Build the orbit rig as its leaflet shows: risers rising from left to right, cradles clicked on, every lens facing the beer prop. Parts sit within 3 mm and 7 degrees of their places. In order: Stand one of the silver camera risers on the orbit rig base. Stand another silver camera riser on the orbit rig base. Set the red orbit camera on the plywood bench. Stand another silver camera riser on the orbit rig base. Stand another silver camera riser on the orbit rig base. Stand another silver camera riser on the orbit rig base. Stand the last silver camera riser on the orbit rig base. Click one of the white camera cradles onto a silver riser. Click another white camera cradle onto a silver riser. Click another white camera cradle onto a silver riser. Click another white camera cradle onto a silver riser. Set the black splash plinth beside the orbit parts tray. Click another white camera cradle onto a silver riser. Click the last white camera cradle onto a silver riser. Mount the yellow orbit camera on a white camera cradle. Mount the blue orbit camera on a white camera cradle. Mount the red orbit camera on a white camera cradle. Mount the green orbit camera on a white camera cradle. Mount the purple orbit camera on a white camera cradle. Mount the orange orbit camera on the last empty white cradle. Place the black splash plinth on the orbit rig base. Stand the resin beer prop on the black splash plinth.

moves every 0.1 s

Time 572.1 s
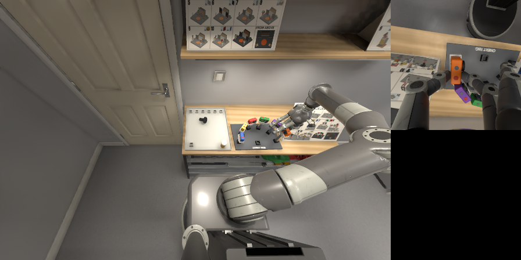C556 R658681372493599492401493492018t500478675i530606672m500519678r470595677e631584288

R500504500
R499503500t500510496m500484494
Rt500503499m500495498
Rt500499500m500501500
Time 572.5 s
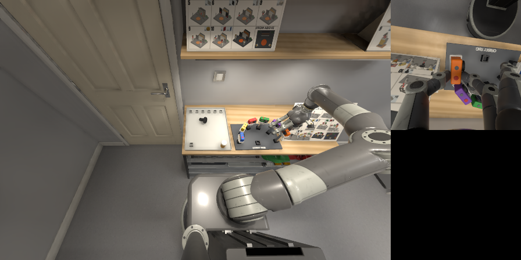C556 R658682372494599492401493492019t500478675i530606672m500520678r470595677e632584288

Rt500498500m500502500
Rt500496500m500503500
Rt500495500m500503500
Rt500493500i500509494m500507500r500515492
Ri500514490m500505500r500517491
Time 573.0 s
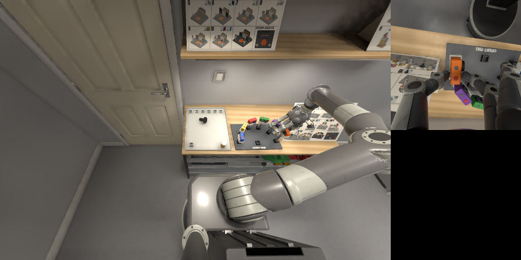C556 R658683372493599492401493492029t500473675i530607671m500525678r470597676e631585288

Rt500497501m500504500r500517490
Ri500509492r500513491
Ri500508493r500510493
Ri500505496r500510492
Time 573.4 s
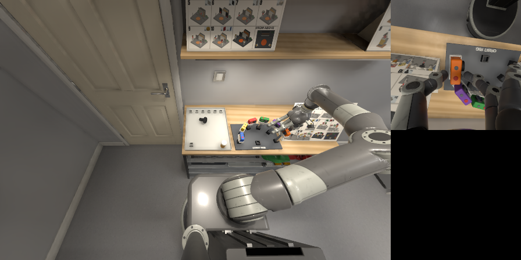C556 R658682372493599492401493492036t500470676i530618663m500528678r470617664e631585288

Rr500507493
Ri500505496
Rr500504496
R500498500
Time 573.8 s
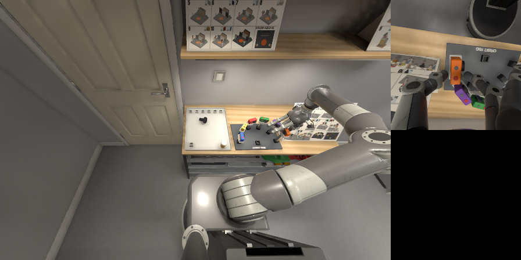C556 R658682372493599492401493492036t500470676i530623658m500528678r470620661e631585288

R497488501i500502498r500505496
R493478502501499500500r500505496
R482475506502498500500
R469478510502497500500e493484497
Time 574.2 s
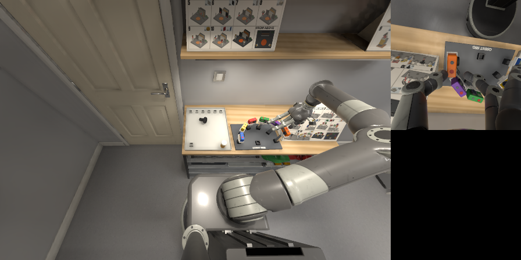C556 R653675373493600494401493490036t500470676i530623659m500528678r470624658e629579287

R458488514503495500500i500503497e494487498
R450498517505492501500e496491500
R446504518506490502500e498495501
R446509518507490502500e500500502
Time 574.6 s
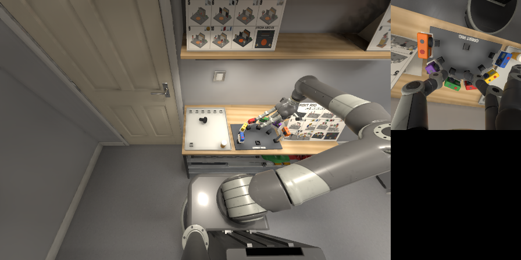C556 R632673380493600499403493479036t500470676i530622659m500528678r470624658e627574287

R447511518508489502500e501504502
R447511517508488502500e502507504
R447510517508487503500e503510505
R447510517509487504500e504514507
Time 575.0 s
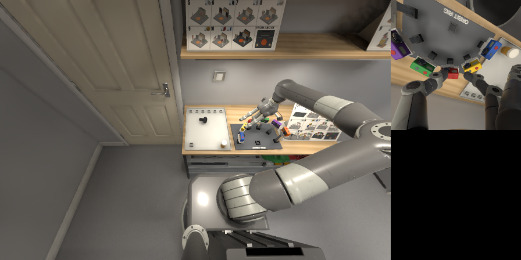C556 R608677388490599509408494460036t500470676i530622659m500528678r470624658e628577289

R448510517509486504500e505517508
R448511517509486505500e505519511
R448511518509486505500e504522514
R447511518509486505500e503525516
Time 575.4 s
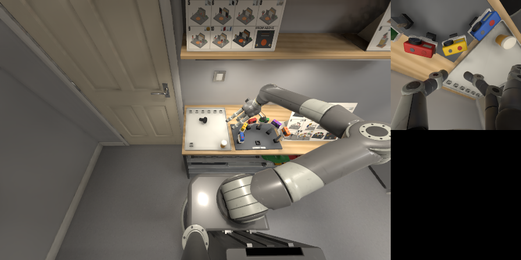C556 R585682396481596519419495441036t500470676i530622659m500528678r470624658e629585295

R447511518508486506500e501526519
R448511518507487507500e500528520
R449511518507488507500e498528521
R449511518507488506500e495529524
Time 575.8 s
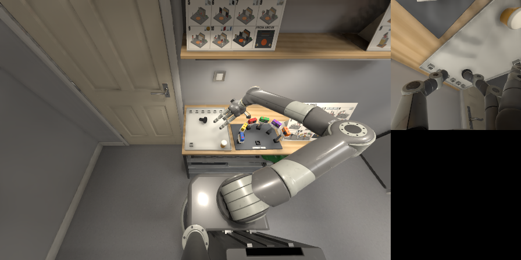C556 R561687404467591524434496425036t500470676i530622659m500528678r470624658e629596304

R449511518506489506500e492529526
R448512518505489506500e488530529
R448513519505490505500e484528531
R450515518504492505500e481525531
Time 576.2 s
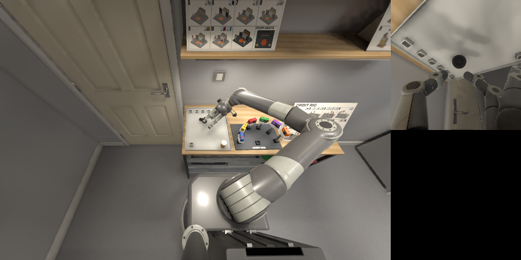C556 R537692413456586524448497415036t500470676i530622659m500528678r470624658e623609318

R457517515503495504500e481523527
R467518512502497502500
R479516507502498501500
R490513504501499501500
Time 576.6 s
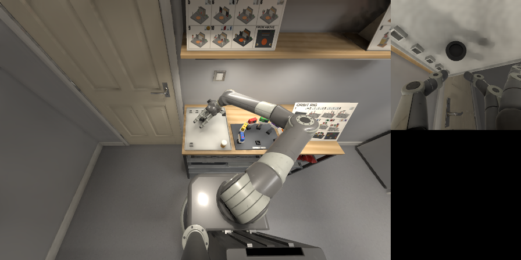C556 R522699418451584523454497411036t500470676i530622659m500528678r470624658e616616327

R497508501
hold
R500501500
hold
R500500500
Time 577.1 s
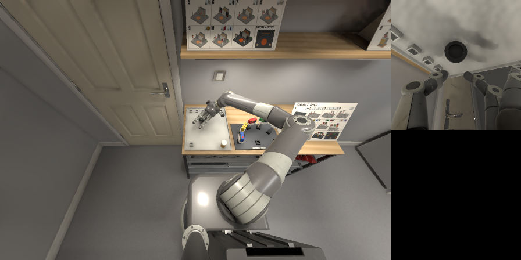C556 R520701418450584523454497411036t500470676i530622659m500528678r470624658e615618328

hold
hold
R501500500
hold
R501500500
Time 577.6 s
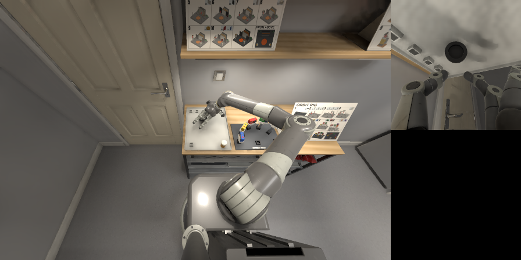C556 R521701418450584523454497411036t500470676i530622659m500528678r470624658e615618328

R501500499
hold
hold
hold
R500507500
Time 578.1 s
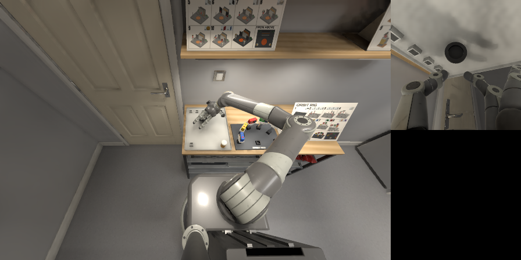C556 R521701418450584523454497411036t500470676i530622659m500528678r470624658e615618328

R500515500e500513499
R500520500
R501521500
R500521500
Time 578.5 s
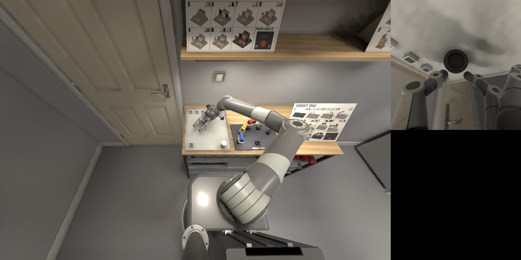C556 R521711418450584523454497411036t500470676i530622659m500528678r470624658e615625328

R500518500
R500513500
R500509500
R500506500
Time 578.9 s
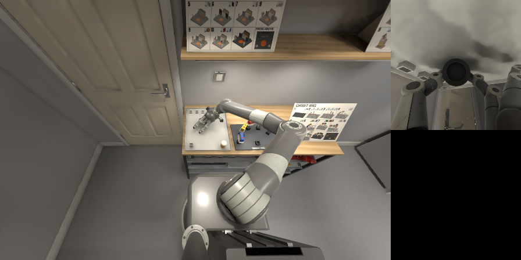C556 R521717418450584523454497411036t500470676i530622659m500528678r470624658e614628329

R500503500
hold
Rt500505500i500502498m500496500r500501499
Rm500490500
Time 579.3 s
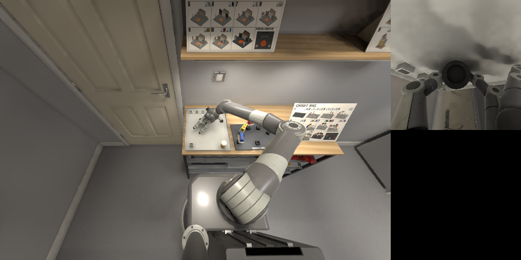C556 R521718418450584523454497411035t500470676i530622659m500528678r470623658e614629329

Rt500506500
Rt500506500i500503497m500495500
Rt500505500m500497500
Rt500506498i500502498m500491497r500501499
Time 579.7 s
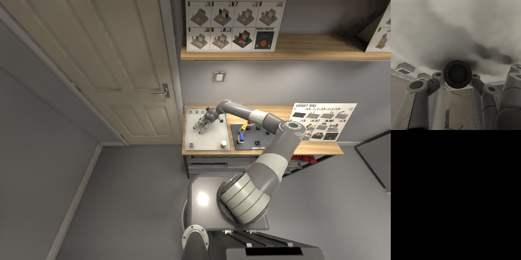C556 R521718418450584523454497411020t500477676i530621660m500520678r470623659e614629329

Rt500509497i500497502m500485495r500496503
Rt500506498i500493505m500490497r500492507
R500499500i500492506m500493498r500491507
R500495500t500504499m500494499r500494504
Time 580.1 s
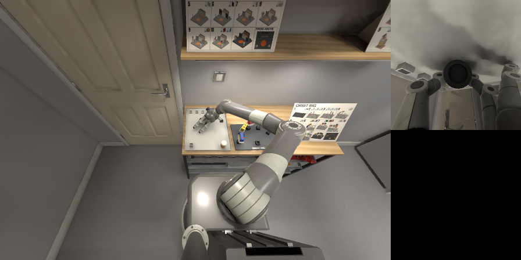C556 R521718418450584523454497411016t500478676i530611668m500518678r470615666e614629329

R500490500t500503499m500495499r500497502
R500484500i500504497r500498501e504494497
R500480499t500504499i500506496m500494498r500497502
R500482499t500506498i500504497m500491497r500496503
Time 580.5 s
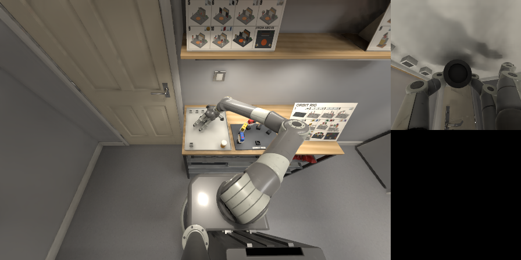C556 R521710418450584523454497411017t500478676i530608670m500518678r470610668e615624328

R500487500t500507498i500502498m500490496r500494504
R500494500t500508498i500499501m500489496
Rt500508497i500495503m500489496r500497502
Ri500493504r500498501
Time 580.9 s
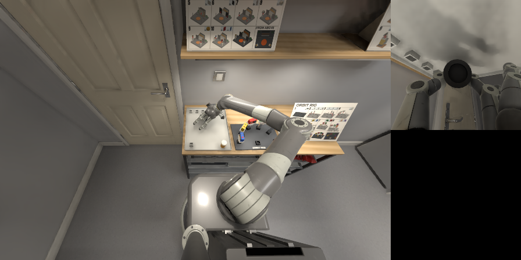C556 R521707418450584523454497411016t500479676i530610669m500517678r470605672e615622328

Ri500495503r500498501
Ri500495502
Rt500507498i500495502r500498501
hold
Ri500494503r500498501
hold
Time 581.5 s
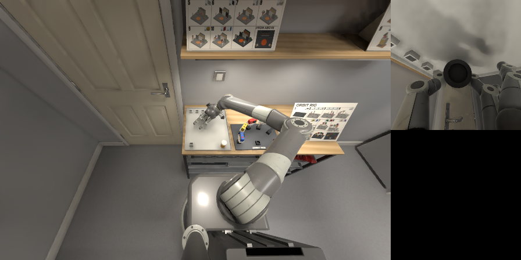C556 R521707418450584523454497411016t500479676i530599674m500517678r470602673e615622328

hold
R499499500i500497501r500498501
hold
hold
